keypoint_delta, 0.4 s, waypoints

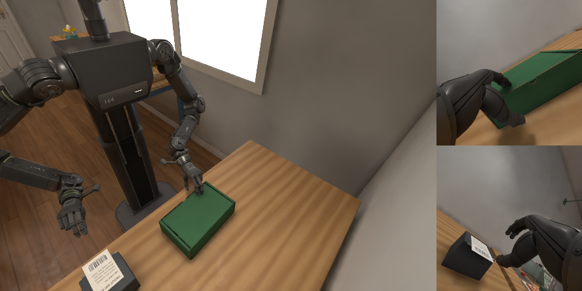R -405 625 303, 43 57 -70, 32 -82 -48, 44, tips 12 11 104, 20 68 105, 6 67 106, -8 34 56, -18 33 50. L -88 698 519, 13 88 -47, -69 41 59, 68, tips 13 -1 104, 20 -78 105, 6 -85 104, -8 -34 56, -18 -33 50. Base. Camera 1563, 2 65 76, 100 -3 0

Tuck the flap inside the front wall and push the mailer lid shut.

R481512488516486493521489511t500500500i500500500r500500500l500500500 L501502499508493492488506510t500500500m499511501r500500500l500500500 B500500500
